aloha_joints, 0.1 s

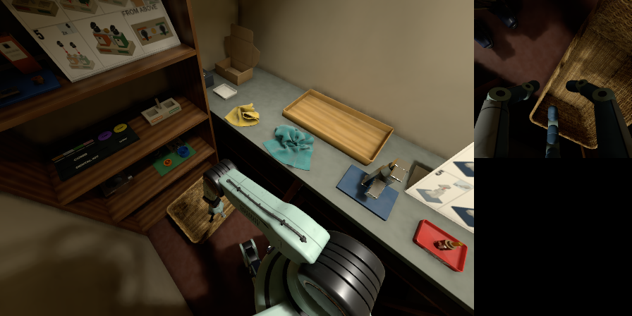R joints -25 90 71 -16 16 12, 353 214 396, -8 -4 -100, 87 48 -9, 49, tips 0 -33 147, 28 16 147, -28 16 147. Torso joints 230. Base. Head -18 56. Camera 42 188 1465, 53 -17 -83, -31 -95 0
[-0.443, 1.570, 1.234, -0.275, 0.285, 0.201, 0.35, 0.000, -0.033, 0.147, 0.028, 0.016, 0.147, -0.028, 0.016, 0.147, 0.230, 0.000, 0.000, 0.000, -0.312, 0.979]

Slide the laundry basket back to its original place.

[-0.437, 1.557, 1.230, -0.284, 0.293, 0.202, 0.35, 0.000, -0.033, 0.147, 0.028, 0.017, 0.147, -0.029, 0.016, 0.147, 0.207, 0.000, 0.000, 0.000, -0.312, 0.979]
